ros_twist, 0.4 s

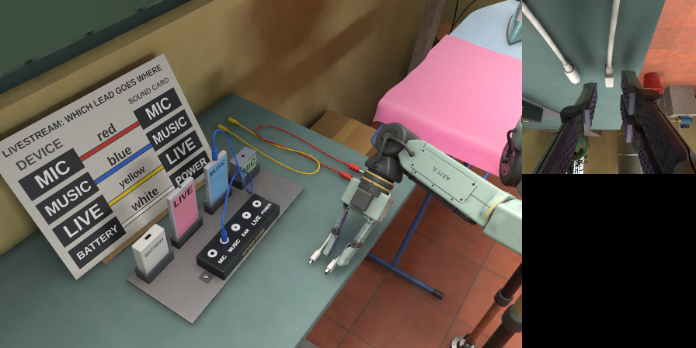R 468 373 40, 4 71 -71, -100 5 0, 24. Base. Camera 264 913 810, 42 -57 -71, -80 -60 1

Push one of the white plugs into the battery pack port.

twist: {linear: {x: 0.001, y: 0.000, z: -0.025}, angular: {x: 0.00, y: 0.00, z: 0.00}}
gripper: {position: 0.024}
cmd_vel: {linear: {x: 0.000, y: 0.000}, angular: {z: 0.000}}
